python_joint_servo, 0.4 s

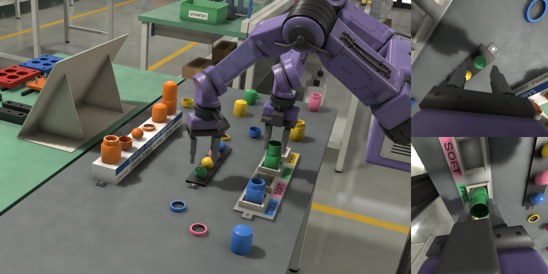R joints 119 8 62 109 -48 -71 17, 367 37 85, 0 0 -100, 100 1 0, 39. L joints 131 13 22 93 -20 -55 -8, 534 177 71, 0 0 -100, 80 59 0, 52. Torso joints 705. Base. Camera 176 1299 682, 27 -86 -42, -94 -34 9
right.servo_j([2.071, 0.132, 1.082, 1.900, -0.831, -1.244, 0.303])
right.gripper.move(0.039)
left.servo_j([2.288, 0.224, 0.387, 1.628, -0.348, -0.961, -0.138])
left.gripper.move(0.052)
torso.move(0.705)
base.move(0.000, 0.000, 0.000)

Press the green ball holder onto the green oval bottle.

right.servo_j([2.054, 0.125, 1.066, 1.901, -0.859, -1.221, 0.304])
right.gripper.move(0.027)
left.servo_j([2.244, 0.213, 0.383, 1.604, -0.361, -0.934, -0.148])
torso.move(0.703)
